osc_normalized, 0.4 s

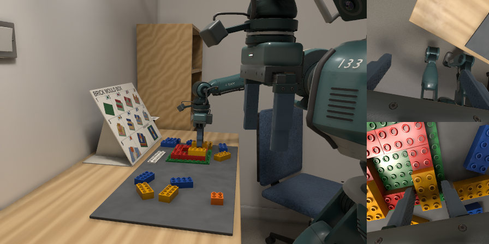R 339 -493 55, 0 -1 -100, -23 -97 0, 42. L 350 226 272, 0 0 -100, 0 -100 0, 110. Base. Camera 499 632 368, -8 -98 -20, -100 8 2

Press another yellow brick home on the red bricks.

[-0.072, 0.075, 0.177, 0.005, 0.026, 0.288, 0.23, 0.000, 0.000, 0.000, 0.000, 0.000, 0.000, -1.00, 0.000, 0.000, 0.000]
